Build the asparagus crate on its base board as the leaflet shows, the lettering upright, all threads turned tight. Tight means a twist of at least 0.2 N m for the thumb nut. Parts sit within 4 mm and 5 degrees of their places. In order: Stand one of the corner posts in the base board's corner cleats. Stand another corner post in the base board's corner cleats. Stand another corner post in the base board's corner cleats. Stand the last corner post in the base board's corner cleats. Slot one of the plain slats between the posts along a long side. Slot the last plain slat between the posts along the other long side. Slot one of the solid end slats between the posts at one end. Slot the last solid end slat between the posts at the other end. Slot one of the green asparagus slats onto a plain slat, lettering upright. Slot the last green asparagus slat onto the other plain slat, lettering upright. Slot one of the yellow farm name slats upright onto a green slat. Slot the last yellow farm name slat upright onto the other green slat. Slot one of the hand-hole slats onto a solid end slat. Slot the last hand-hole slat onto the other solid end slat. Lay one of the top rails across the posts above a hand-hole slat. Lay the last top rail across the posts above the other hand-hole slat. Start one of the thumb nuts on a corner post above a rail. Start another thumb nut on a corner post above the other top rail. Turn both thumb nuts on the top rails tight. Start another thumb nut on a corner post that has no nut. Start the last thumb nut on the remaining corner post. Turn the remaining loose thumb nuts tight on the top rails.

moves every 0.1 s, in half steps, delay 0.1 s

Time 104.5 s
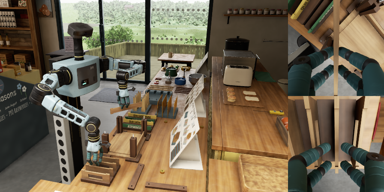C520 R432701533500600500475500403016t519484631i519516631m481516631r481484631e366609546 L461667643501600503554502416001t519509630i519491631m481491631r481509630e488614717

L432476382499412498500
L433486383498414497500
L437506388498420497500
R499498503 L451542413498436497500
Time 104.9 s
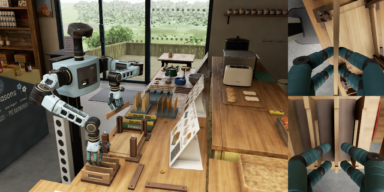C520 R432701533500600500475500403016t519484631i519516631m481516631r481484631e366609546 L450664624501600504587501451001t519509630i519491631m481491631r481509630e484612693

L465574441499456498500
L483580471497476499500t500480489i500533477
L493568490497488499500
L500542500
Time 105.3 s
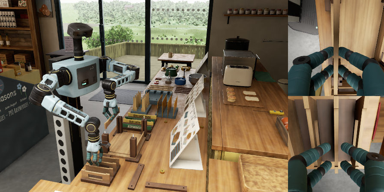C520 R432701533500600500475500403016t519484631i519516631m481516631r481484631e366609546 L444674614501600505597500474001t519509630i519492631m481491631r481509630e477616681

L499522503
hold
hold
hold
